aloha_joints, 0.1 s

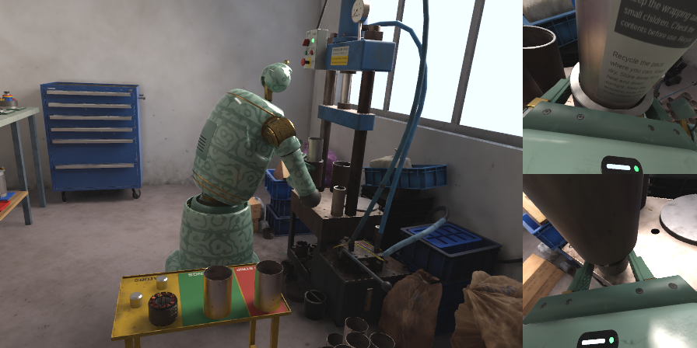R joints 54 13 -77 100 -6 -58 -106, 555 106 522, 71 53 -47, 60 -80 1, 61. L joints 56 59 -60 128 10 -31 -119, 594 126 652, 72 -61 -33, -65 -76 0, 106. Torso joints 36. Base. Camera -426 -1518 1141, 38 88 -28, 92 -38 5
[0.984, 1.026, -1.045, 2.241, 0.178, -0.548, -2.071, 0.96, 0.947, 0.225, -1.352, 1.743, -0.100, -1.020, -1.851, 0.55, 0.036, 0.000, 0.000, 0.000]

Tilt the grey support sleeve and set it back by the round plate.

[1.112, 1.006, -1.087, 2.243, 0.298, -0.581, -2.092, 0.87, 1.014, 0.250, -1.320, 1.798, -0.007, -1.030, -1.887, 0.54, 0.038, 0.000, 0.000, 0.000]
